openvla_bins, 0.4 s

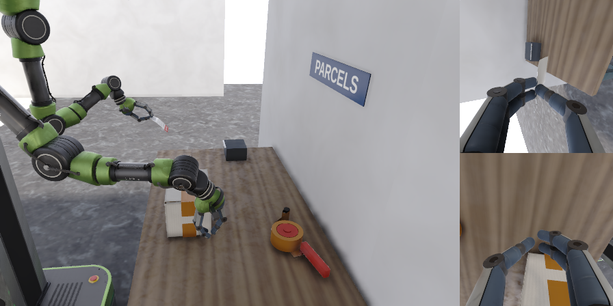R -61 241 959, -2 89 46, -93 15 -33, 4, tips 0 -11 145, 12 10 146, -12 10 146. L -406 -187 1567, 87 39 30, -47 81 33, 0, tips 0 6 144, 12 -7 146, -12 -6 146. Base. Camera 744, 3 -90 -43

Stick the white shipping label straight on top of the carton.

128 128 128 128 128 128 10 128 128 128 128 128 128 128 128 128 127 128 128 128 128 128 0 128 128 128 128 128 128 128 128 128 91 132 128
